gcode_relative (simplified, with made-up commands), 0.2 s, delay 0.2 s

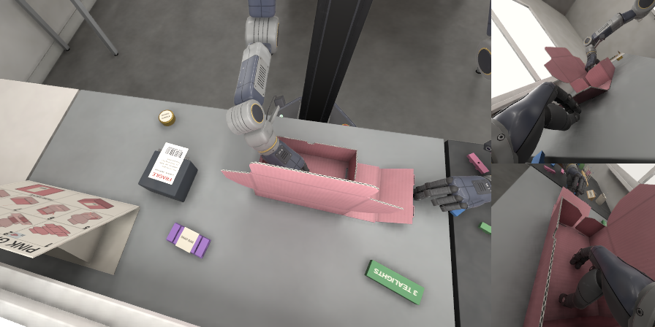R 463 -49 16, 1 0 -100, 33 95 1, 63, tips 16 5 124, 24 85 125, 6 82 125, -10 41 64, -21 40 58. L 448 294 15, 26 -67 -69, -29 63 -72, 0, tips 15 -42 124, 24 -50 125, 6 -50 125, -10 -40 62, -21 -40 56. Base. Camera 713 -28 682, -34 -21 -92, -28 95 -11

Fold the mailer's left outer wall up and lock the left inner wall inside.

T1 G91 G1 X0.0 Y0.0 Z0.0 A0.0 B0.0 C0.0 S61.1
T2 G91 G1 X0.1 Y-16.3 Z3.9 A0.0 B-0.1 C-0.8 S0.0
T2 M100 (thumb) 1.0 -11.6 -5.0
T2 M100 (index) -1.4 6.2 -2.0
T2 M100 (middle) -0.8 6.1 -2.6
T2 M100 (ring) 0.1 -1.1 -2.3
T2 M100 (little) -0.2 -0.7 -1.2
